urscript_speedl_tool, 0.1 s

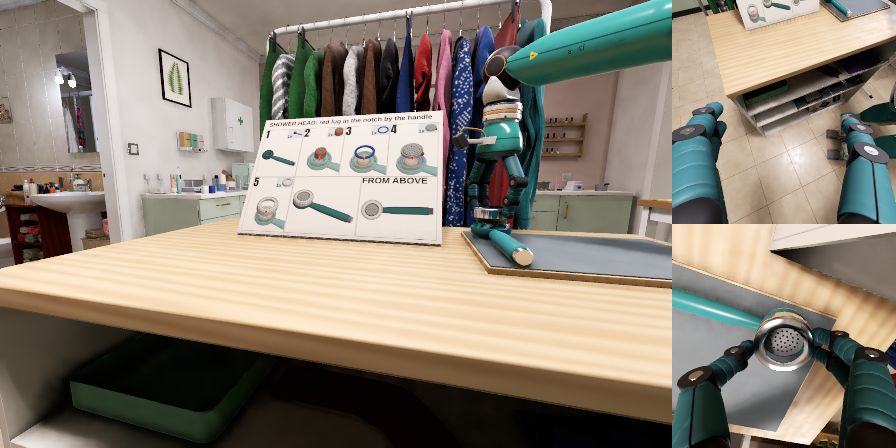R 289 53 537, 0 100 1, -10 -1 99, 61, tips 0 -40 145, 12 38 147, -12 38 146. L -421 -105 62, 46 66 60, 75 6 -65, 126, tips 0 75 145, 12 -74 147, -12 -74 147. Base. Head -45 9. Camera 983, 0 16 99, 100 0 0

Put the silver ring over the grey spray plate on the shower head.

speedl(in_tool([0.001, 0.001, 0.035, 0.00, 0.00, 0.00]), a=5) # right
rq_move(161) # right
set_thumb([0.000, 0.000, 0.000]) # right
set_index([0.000, 0.000, 0.000]) # right
set_middle([0.000, 0.000, 0.000]) # right
speedl(in_tool([0.000, 0.000, 0.000, 0.00, 0.00, 0.00]), a=5) # left
rq_move(0) # left
set_thumb([0.000, 0.000, 0.000]) # left
set_index([0.000, 0.000, 0.000]) # left
set_middle([0.000, 0.000, 0.000]) # left
set_base([0.000, 0.000, 0.00])
set_head([0.00, 0.00])
